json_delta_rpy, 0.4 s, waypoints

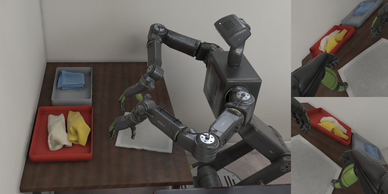R 480 -36 854, 0 10 -100, 99 -12 -1, 66, tips 15 6 125, 21 87 125, 4 87 125, -13 88 122, -28 90 109. L 532 162 855, -6 -10 -99, -94 34 2, 66, tips 15 -6 124, 21 -87 125, 4 -87 125, -13 -88 122, -27 -88 110. Base. Camera 647 1441 1935, -13 -82 -56, -99 12 6

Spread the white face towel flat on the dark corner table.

{"right": {"position": {"x": 7.2, "y": -3.4, "z": -35.4}, "rotation": {"roll": 0.2, "pitch": 0.3, "yaw": -0.3}, "thumb": {"thumb_x": 0.0, "thumb_y": -0.3, "thumb_z": 0.0}, "index": {"index_x": -0.1, "index_y": -0.1, "index_z": 0.0}, "middle": {"middle_x": 0.0, "middle_y": -0.3, "middle_z": 0.0}, "ring": {"ring_x": 0.1, "ring_y": -0.4, "ring_z": 0.0}, "little": {"little_x": 0.1, "little_y": 0.0, "little_z": 0.1}}, "left": {"position": {"x": 14.2, "y": -4.2, "z": -36.4}, "rotation": {"roll": 0.1, "pitch": 0.1, "yaw": 0.6}, "grip": 0.69, "thumb": {"thumb_x": 0.1, "thumb_y": -0.2, "thumb_z": 0.0}, "index": {"index_x": -0.1, "index_y": 0.4, "index_z": 0.0}, "middle": {"middle_x": 0.1, "middle_y": 0.6, "middle_z": 0.0}, "ring": {"ring_x": 0.0, "ring_y": 0.4, "ring_z": 0.0}, "little": {"little_x": -0.2, "little_y": -1.1, "little_z": 0.0}}, "base": {"forward": 0.2, "left": 0.0, "turn_left": 0.0}}
